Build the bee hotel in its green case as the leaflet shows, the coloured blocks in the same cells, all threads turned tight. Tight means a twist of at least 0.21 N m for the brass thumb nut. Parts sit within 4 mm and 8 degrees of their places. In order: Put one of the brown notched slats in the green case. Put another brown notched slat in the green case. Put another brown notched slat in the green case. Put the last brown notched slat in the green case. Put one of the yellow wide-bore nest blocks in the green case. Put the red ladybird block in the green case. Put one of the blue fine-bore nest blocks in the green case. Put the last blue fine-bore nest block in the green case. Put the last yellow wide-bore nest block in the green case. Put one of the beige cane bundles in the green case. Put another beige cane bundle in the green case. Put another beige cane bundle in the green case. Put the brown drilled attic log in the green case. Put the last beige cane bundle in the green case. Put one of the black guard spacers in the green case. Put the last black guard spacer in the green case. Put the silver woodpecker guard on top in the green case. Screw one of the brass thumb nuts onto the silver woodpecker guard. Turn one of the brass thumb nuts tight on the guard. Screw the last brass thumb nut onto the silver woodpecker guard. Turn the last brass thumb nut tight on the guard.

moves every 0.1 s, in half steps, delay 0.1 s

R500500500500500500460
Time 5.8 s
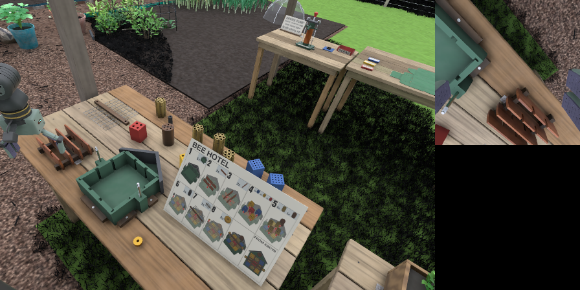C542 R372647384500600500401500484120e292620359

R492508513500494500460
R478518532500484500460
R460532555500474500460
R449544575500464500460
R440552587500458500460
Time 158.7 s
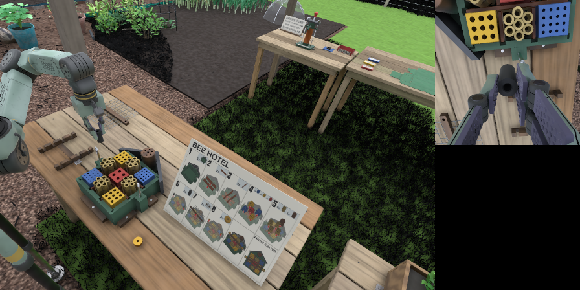C542 R401651417500600501428501430020e327617460

R491506483
hold
R500500500499500502500
hold
hold
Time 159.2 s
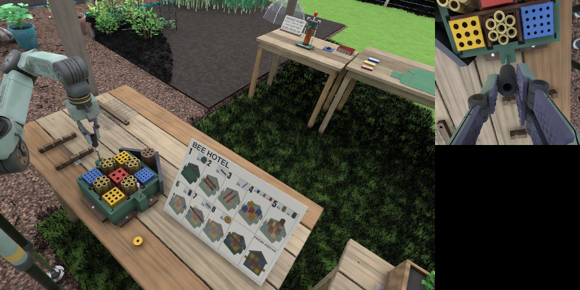C542 R399652414500600500425499434020e327618461

R500506500e490494497
R498512499501500498500e483490492
R498520499e482490491
R498526499e480494493
R500536500e488504499
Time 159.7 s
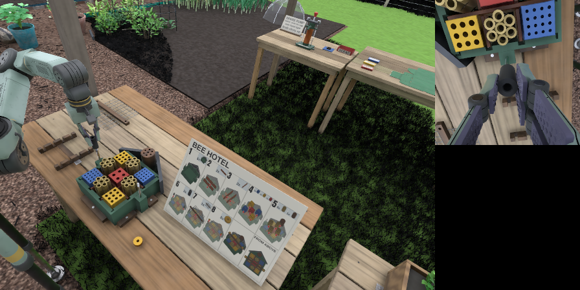C542 R399656414500600500425500434020e324616459

R500544500e494516505
R500550500e495520506
R500552500
R500550500
R500548500
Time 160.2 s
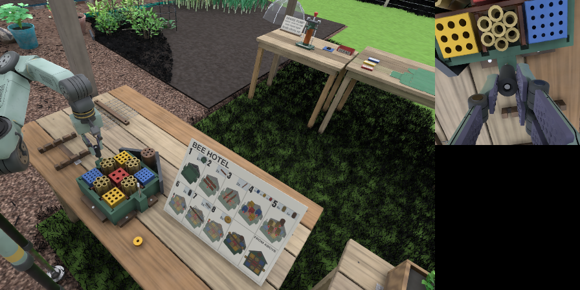C542 R399667414500600500425500434020e323620460

R500536500
R500522500
R500508500
R500502500
hold
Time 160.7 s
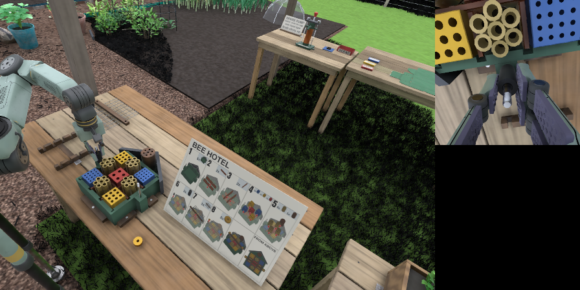C542 R399674414500600500425500434020e322623461

hold
R500500500500500500526
hold
hold
hold
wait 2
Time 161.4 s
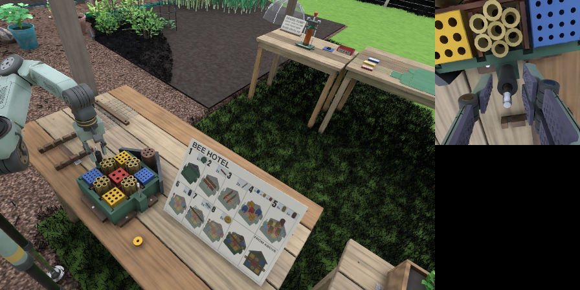C542 R399674414500600500425500434039e322623461

hold
hold
R500484500
R500454500
R507428488
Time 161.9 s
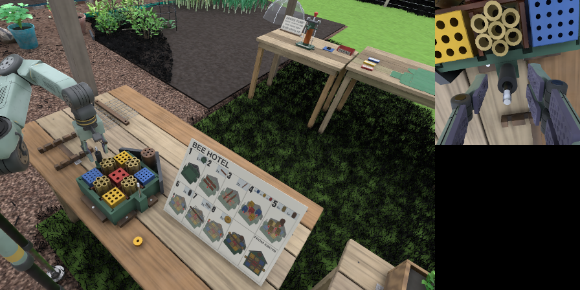C542 R399670414500600500425500434046e322621461

R520414467
R541428436499498502500
R562464406499496502500e629444495
R576494387500494500500e677478502
R584508380500496500500e699502493
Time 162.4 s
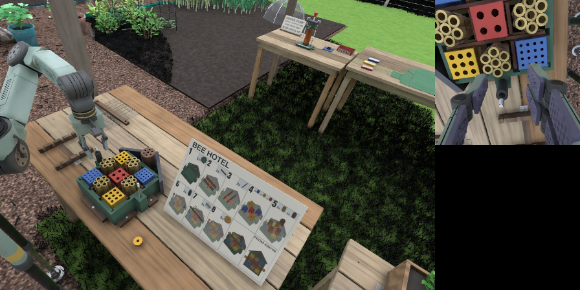C542 R408656399500600500426500432046e338609459

R584512383500496500500e693512474
R587514383498496499500e679510453
R588516388498494499500e664518439
R591520391498494499500e646510428
R592522392e630510418
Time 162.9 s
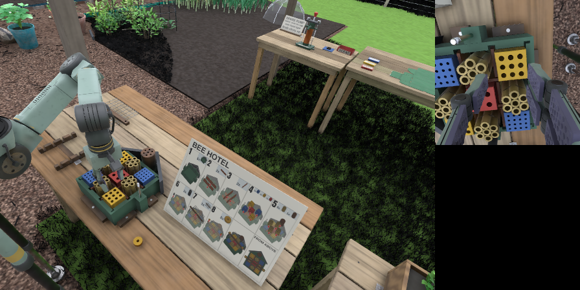C542 R430659370499600501429500429046e385610450

R596522394500496497500e622524412
R597524396500494497500e610528405
R599524400e591518401
R601524404500496497500e576510397
R604524403500496497500e568516394
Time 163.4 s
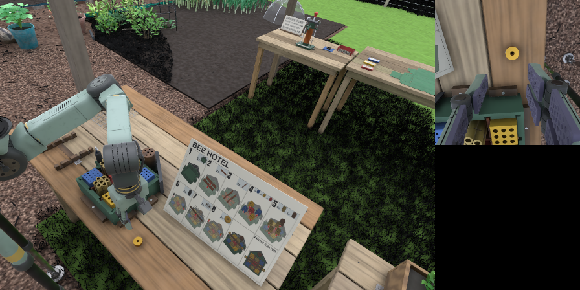C542 R454665343499600501432500427046e415614427

R608526404498494496500
R609526410
R611526411500496497500
R611528416500494497500
R609530420e525526365
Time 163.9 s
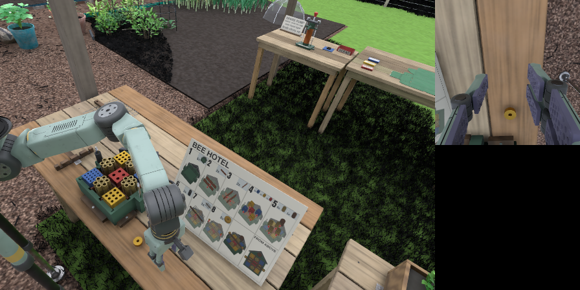C542 R481671319499600501435500424046e431620396

R602528429500496497500e513528361
R588526441
R568526457500498497500
R548522474
R524512488501498496500
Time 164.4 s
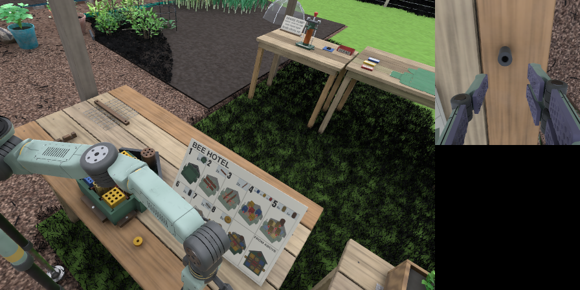C542 R504677303498600500437499422046e433629356

hold
hold
hold
hold
R502520501
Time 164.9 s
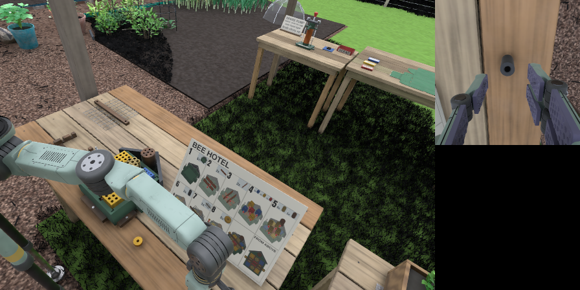C542 R505678302500600500438500422046e432629355

R500540500499500502500
R499554502
R500556500
R500548500
R500536500
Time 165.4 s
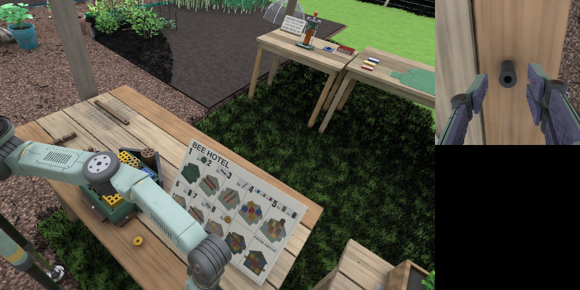C542 R505690302499600500438500422046e434635358

R499518502
hold
hold
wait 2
R500500500500500500470
hold
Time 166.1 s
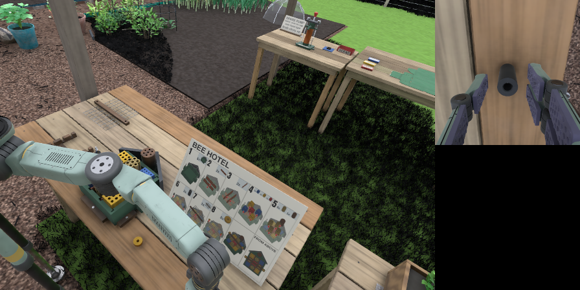C542 R505692303499600500438499422046e435636359

hold
hold
hold
hold
hold
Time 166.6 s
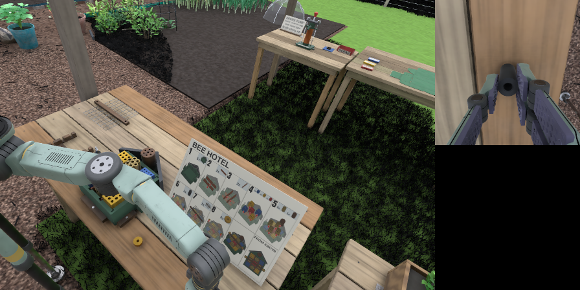C542 R505692303499600500438499422020e435636359

hold
R500484500
R499456502500500497500
R489424514
R472402537500498500500
R451400561500496503500
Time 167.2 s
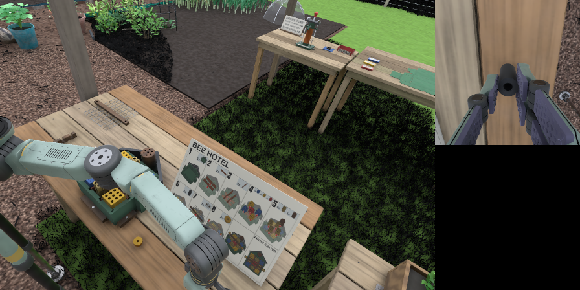C542 R502679306501600500438500421020e434628365

R437412580500494503500
R427426593499494502500
R421440601500492503500
R414450606500492503500
R414458606500492503500
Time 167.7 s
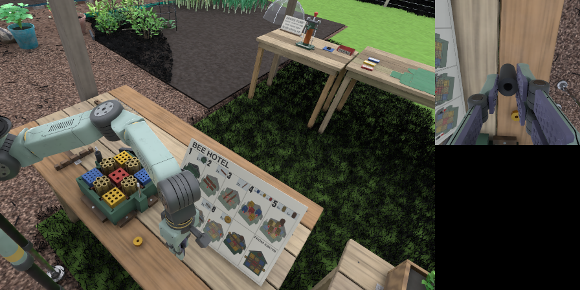C542 R486662326501600500442501418020e430616393

R412462609500492503500
R412468609500492503500
R412472609502494504500e434502610
R414474610502494504500e433516605
R415478609500492503500
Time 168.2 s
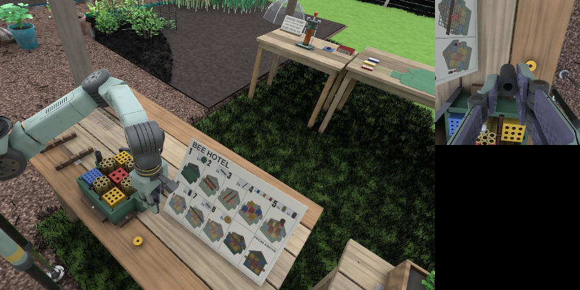C542 R461652357501600500448501415020e411610430

R420486602500492503500
R433498582500494503500
R452512559500496503500
R475516533
R490510513
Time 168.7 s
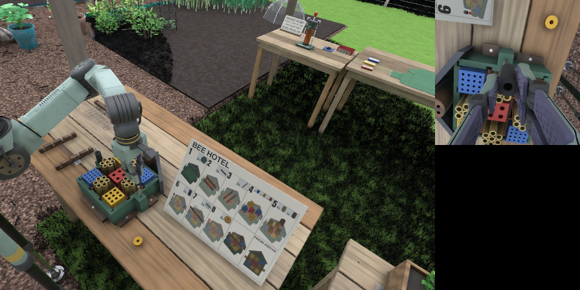C542 R447652375501600500452500412020e395612445

hold
R500500500
hold
R502502501
R503506502499500502500
R502512504
R500520503
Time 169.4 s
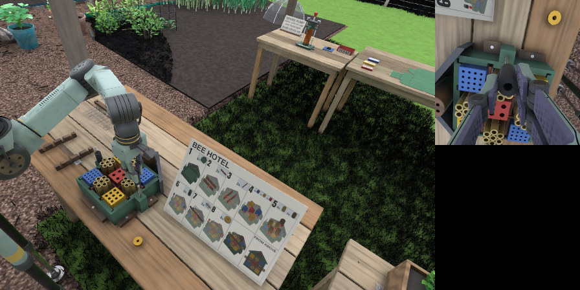C542 R446653376500600500452500412020e394613447

R500530500
R500542500
R502550501
R500550500
R500550500
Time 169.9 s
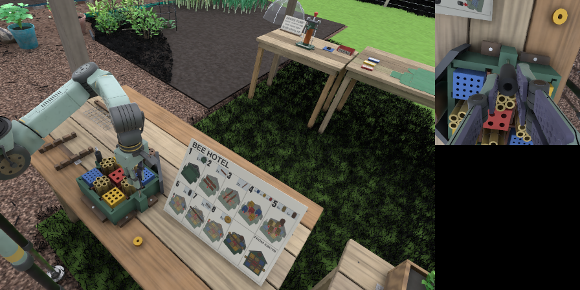C542 R447662376499600500452499412020e394617448

R500550500
R499544502
R500530500
R500516500
hold
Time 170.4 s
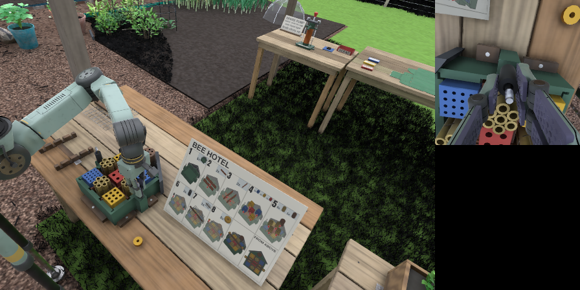C542 R446673376499600500452499412020e395622450

hold
R500500500500500500526
hold
hold
hold
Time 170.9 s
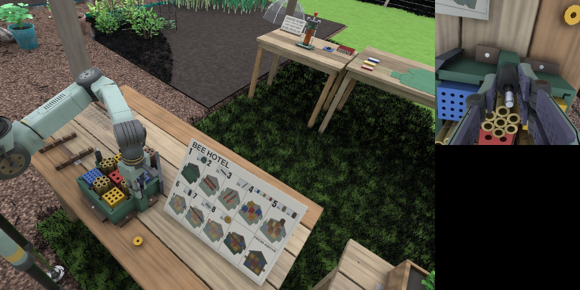C542 R446674376500600500452499412027e395622450

hold
hold
R500496500
R502470501
R500436503e499476492
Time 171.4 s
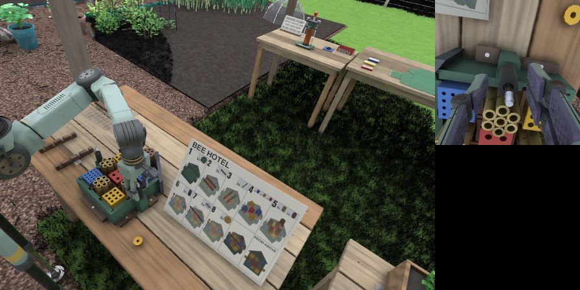C542 R447672376500600500452499412046e395621450

R499402504e494462488
R493388512e486454489
R474408548e456470514
R453442588500502500500e426498541
R439484617e392516559
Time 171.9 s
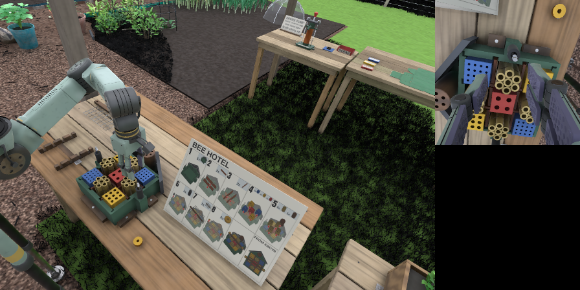C542 R443650383500600500452500412046e391614449

R435512624502504501500e372514556
R434526623502504501500e356502544
R432528622502504501500e359510533
R431528626e356510521
R434528623502504501500e366512508
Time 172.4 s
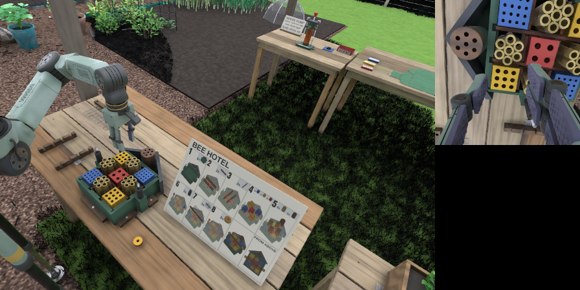C542 R427653414500600500449500414046e358617462

R434528623e369502493
R433528625502504501500e378508488
R434526623e390502479
R435526624500504500500e405514480
R435526621e419504474
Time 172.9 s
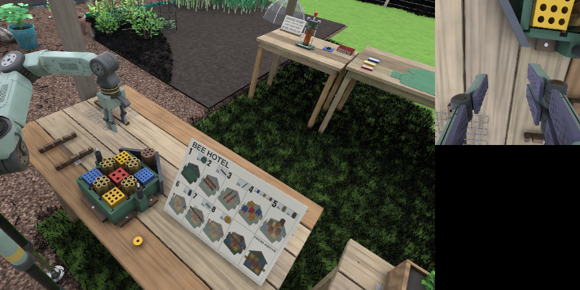C542 R410660446500600500447500415046e325619461

R435528624502504501500e428508475
R434528623502504501500e443512479
R437528623e456528489
R437530623502502501500e466528492
R435534624502504501500e474506488
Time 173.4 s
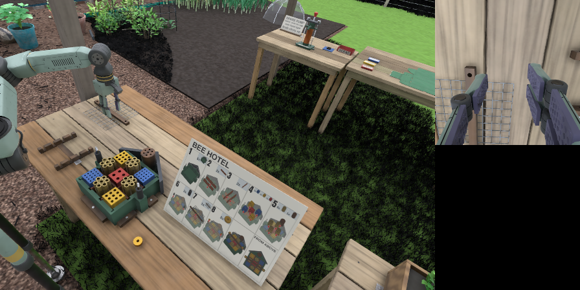C542 R391668480500600499444499417046e306625455

R435538621e480502490
R439540617503504500500e493512500
R445546609
R453550595503502500500
R465552569
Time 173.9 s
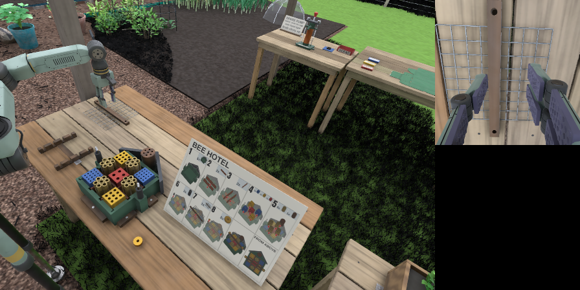C542 R377678507500600499442499419046e304628455

R481546541
R495530519
R501510506502502501500
hold
hold
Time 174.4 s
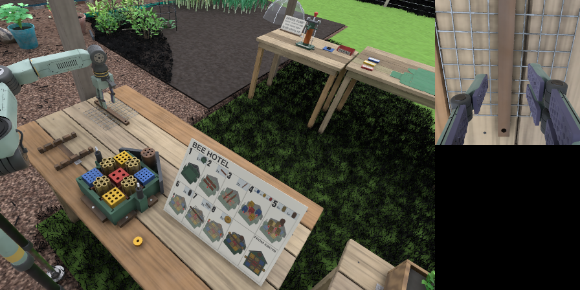C542 R373686515500600500441499420046e305633456

hold
hold
R504518501
R505536504501502498500
R503550502501504498500
R502550501
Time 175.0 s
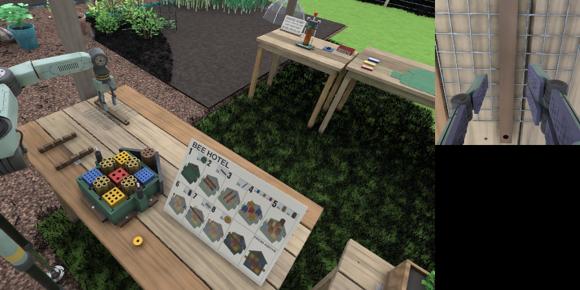C542 R374690515500600500440500420046e305635457

R500542500
R500530500
R500516500
hold
hold
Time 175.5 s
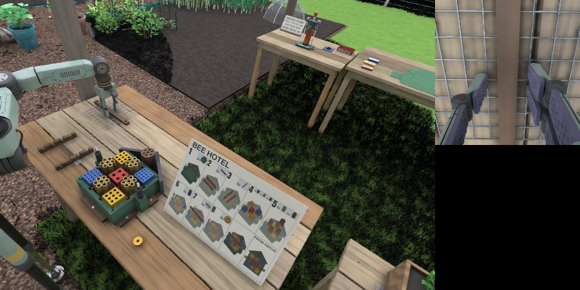C542 R374699515500600500439500421046e304639457

hold
R500500500500500500460
R500500500500500500460
R500500500500500500460
R500500500500500500460
hold
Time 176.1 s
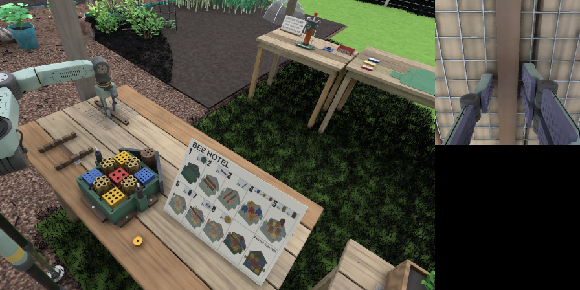C542 R374699515500600500439500421024e304639457

hold
hold
hold
R501484498
R501456496499500502500
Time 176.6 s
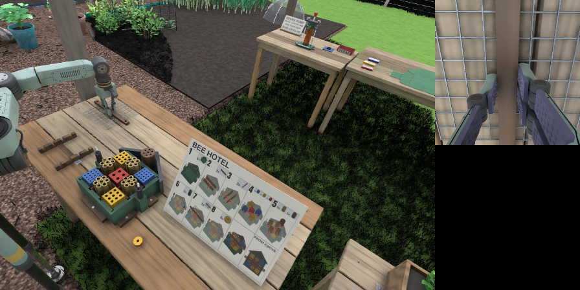C542 R374698515500600500439500421022e304639457

R505424486
R514400468
R524394443
R535402418
R540420402
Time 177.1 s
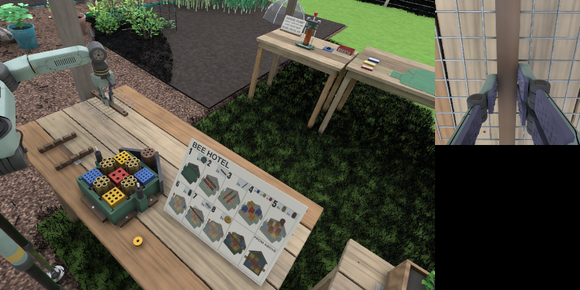C542 R377677506500600501439500421021e304629455

R545434391
R548446381
R551454378
R552462376497502500500
R552470376
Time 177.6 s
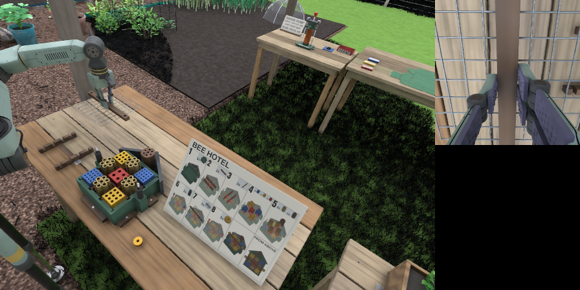C542 R389662478499600501439500421021e304618451

R551474373
R551478373
R554480373e546472510
R554482373e559492525
R554484370e577494528
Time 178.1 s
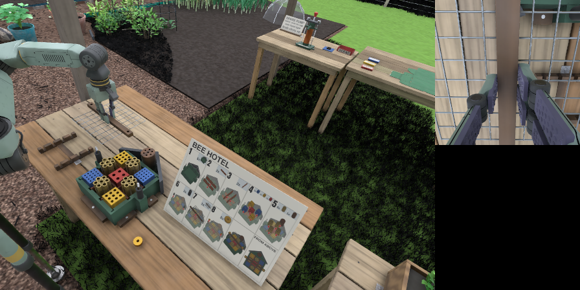C542 R402656445499600501439500421021e312609452

R553488372498502499500e589498528
R553490372e607504528
R554494370e617502524
R553500374e628504517
R549510384e623500503
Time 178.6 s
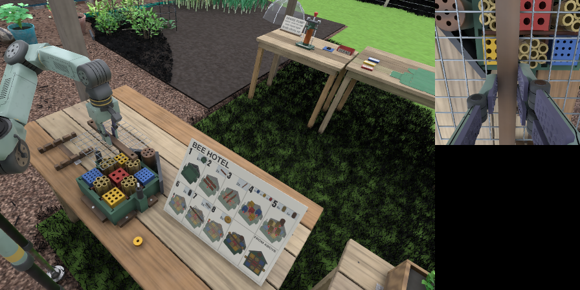C542 R416653413499600501438500422021e337608458

R539520406e606514503
R526528437e578522504
R514526465
R505516486
R502504497
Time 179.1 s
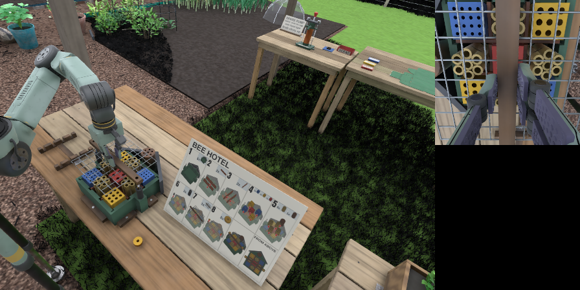C542 R423658395499600500438500422021e360610459

hold
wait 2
R500502500
R500508500
R500516500
R500524500
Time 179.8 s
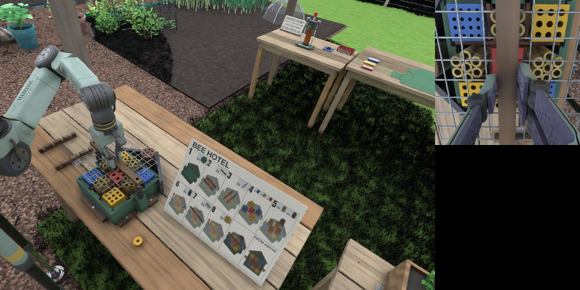C542 R423660395500600500438500422021e360611459

R500532500
R500534500
R500528500
R498518499
R500508500
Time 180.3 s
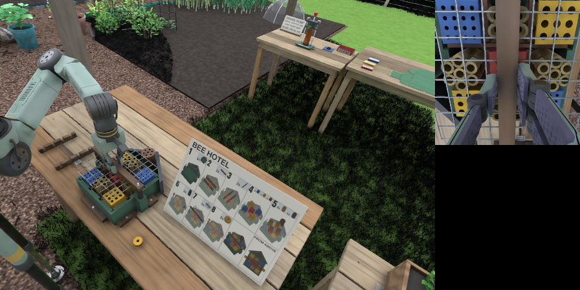C542 R423667395500600500438500422021e361613460

hold
hold
hold
R500500500500500500530
hold
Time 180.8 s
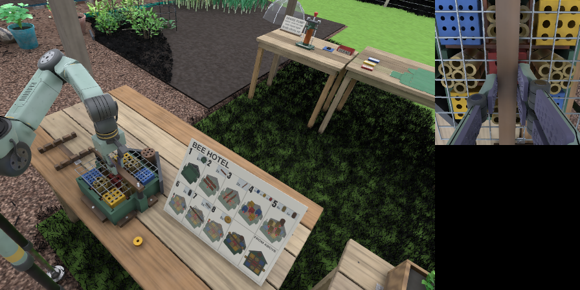C542 R423668395500600500438500422022e361614460

hold
hold
hold
hold
hold
